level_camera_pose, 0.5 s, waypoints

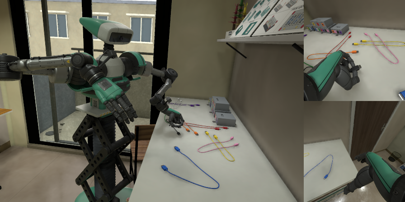R -84 246 676, 37 88 29, 61 1 -79, 96, tips 15 -12 123, 21 106 124, 4 106 125, -13 107 122, -28 104 102. L 189 509 1140, 26 88 -40, -84 0 -55, 4, tips 18 -33 106, 19 -60 109, 6 -44 66, -10 -41 59, -22 -41 54. Base. Camera 568, 2 29 96, 100 -5 0
R479562419537588529561501421096t500500500i500500500m500500500r500500500l500500500 L547627535526588460416500445004t500500500i500500500m500500500r500500500l500500500 B500500500

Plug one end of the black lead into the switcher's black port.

L563605550533588465428500430001t500498499i500503498m500500501
